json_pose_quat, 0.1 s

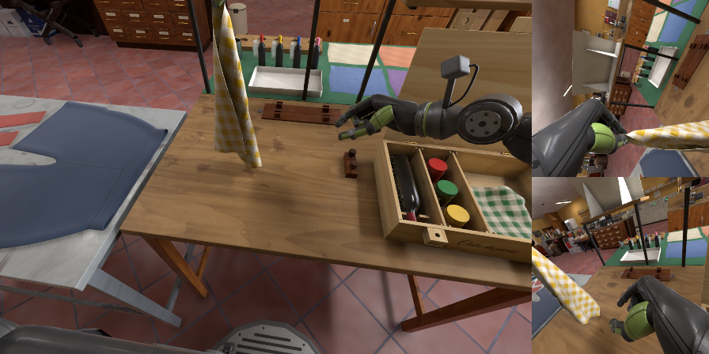R 510 -96 224, -11 81 -58, 99 13 -1, 13, tips 15 27 125, 15 66 125, 7 43 74, -10 40 66, -22 39 59. L 531 140 439, 21 60 -77, -98 13 -17, 0, tips 13 -40 125, 17 -52 126, 6 -45 63, -10 -43 56, -22 -42 51. Base. Head 8 50. Camera 99 9 534, 63 9 -77, 14 -99 0
{"right": {"position": [0.510, -0.096, 0.224], "rotation": [0.348, -0.586, -0.667, -0.301], "gripper": 0.013, "thumb": [0.015, 0.027, 0.125], "index": [0.015, 0.066, 0.125], "middle": [0.007, 0.043, 0.074], "ring": [-0.010, 0.040, 0.066], "little": [-0.022, 0.039, 0.059]}, "left": {"position": [0.531, 0.140, 0.439], "rotation": [0.303, -0.642, 0.687, 0.157], "gripper": 0.000, "thumb": [0.013, -0.040, 0.125], "index": [0.017, -0.052, 0.126], "middle": [0.006, -0.045, 0.063], "ring": [-0.010, -0.043, 0.056], "little": [-0.022, -0.042, 0.051]}, "base": [0.000, 0.000, 0.000], "head": [0.141, 0.873]}

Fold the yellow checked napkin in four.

{"right": {"gripper": 0.012, "little": [-0.021, 0.039, 0.059]}, "left": {"thumb": [0.017, -0.059, 0.118], "index": [0.020, -0.033, 0.118], "middle": [0.007, -0.045, 0.063], "ring": [-0.011, -0.043, 0.056], "little": [-0.021, -0.041, 0.052]}, "head": [0.142, 0.873]}
